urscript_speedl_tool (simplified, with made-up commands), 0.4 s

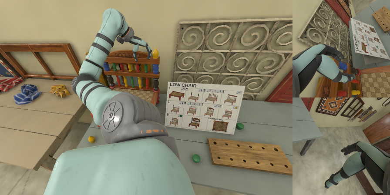R 534 313 -217, -1 100 0, 99 1 15, 81, tips 13 -10 103, 18 89 104, 3 90 105. L -39 278 583, 1 100 0, -95 1 -31, 50, tips 13 -8 105, 20 -70 105, 5 -70 106. Base. Head 81 43. Camera 712, -5 69 72, 100 7 0

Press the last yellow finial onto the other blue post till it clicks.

right: speedl(in_tool([-0.001, 0.001, 0.000, 0.00, 0.00, 0.00]), a=5)
right: rq_move(0)
right: set_thumb([0.000, 0.000, 0.000])
right: set_index([0.000, 0.000, 0.000])
right: set_middle([0.000, 0.000, 0.000])
left: speedl(in_tool([0.139, 0.148, 0.119, 0.00, -0.02, -0.31]), a=5)
left: rq_move(97)
left: set_thumb([0.000, 0.000, 0.000])
left: set_index([0.000, 0.000, 0.000])
left: set_middle([0.000, 0.000, 0.000])
set_base([0.000, 0.000, 0.000])
set_head([0.00, 0.00])
